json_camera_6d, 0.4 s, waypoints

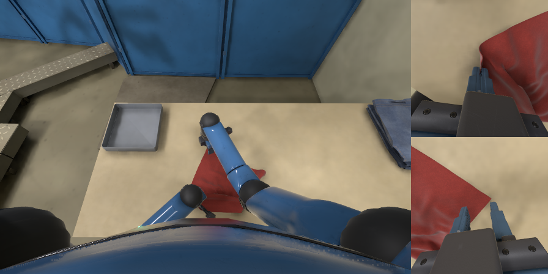R 17 53 925, 0 50 87, -39 -80 46, 38. L -46 285 818, 0 41 91, 79 -56 26, 3. Base. Head 0 60. Camera 1685, 0 -50 -87
{"right": {"position": [0.017, 0.053, 0.925], "rotation": [-0.921, 0.339, -0.192, -0.389, -0.799, 0.459], "gripper": 0.038}, "left": {"position": [-0.046, 0.285, 0.818], "rotation": [-0.618, -0.716, 0.326, 0.786, -0.562, 0.257], "gripper": 0.003}, "base": [0.000, 0.000, 0.000], "head": [0.000, 1.049]}

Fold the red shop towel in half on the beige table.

{"right": {"position": [0.018, 0.070, 0.954], "rotation": [-0.918, 0.345, -0.196, -0.397, -0.796, 0.457], "gripper": 0.038}, "left": {"position": [-0.046, 0.285, 0.818], "rotation": [-0.617, -0.716, 0.326, 0.787, -0.561, 0.257], "gripper": 0.004}, "base": [0.000, 0.000, 0.000], "head": [-0.002, 1.049]}
